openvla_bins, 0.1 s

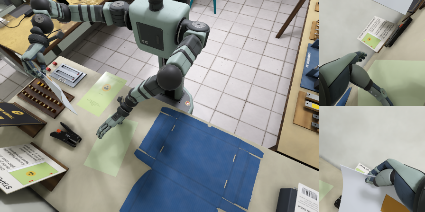R -453 -120 618, 20 88 42, -46 46 -76, 0, tips 11 34 105, 16 45 106, 4 45 106, -10 45 101. L -257 126 833, -29 75 60, 63 -32 71, 81, tips 14 32 89, 18 -110 90, 4 -111 91, -11 -111 88. Base. Camera 1606, -6 -48 -87

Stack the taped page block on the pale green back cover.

128 128 128 128 128 128 0 128 128 128 128 128 128 128 128 128 128 128 128 128 128 128 128 128 128 255 127 128 129 128 128 128 128 128 128 128 128 128 128 128 128
